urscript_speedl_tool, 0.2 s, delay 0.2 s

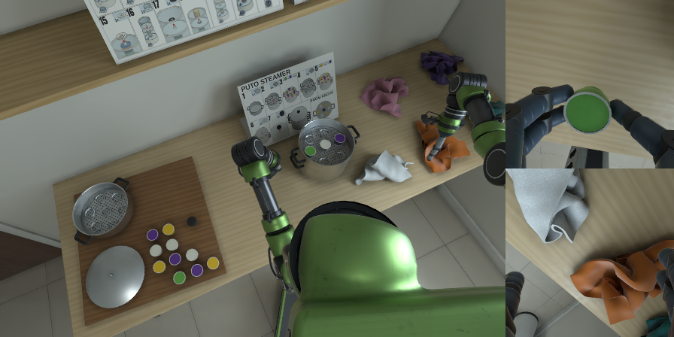R 613 950 564, 1 100 7, 21 -7 97, 126, tips 0 -75 146, 12 74 147, -12 74 147. L -5 949 416, -11 99 -4, 91 12 41, 34, tips 0 26 144, 12 -24 146, -12 -25 146. Base. Camera 1131, -4 90 43, 100 5 0

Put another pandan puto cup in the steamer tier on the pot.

speedl(in_tool([0.000, 0.000, 0.000, 0.00, 0.00, 0.00]), a=5) # right
rq_move(0) # right
set_thumb([0.000, 0.000, 0.000]) # right
set_index([0.000, 0.000, 0.000]) # right
set_middle([0.000, 0.000, 0.000]) # right
speedl(in_tool([0.112, 0.217, -0.038, 0.00, 0.04, 0.41]), a=5) # left
rq_move(217) # left
set_thumb([0.000, 0.000, 0.000]) # left
set_index([0.000, 0.000, 0.000]) # left
set_middle([0.000, 0.000, 0.000]) # left
set_base([0.000, 0.000, 0.00])
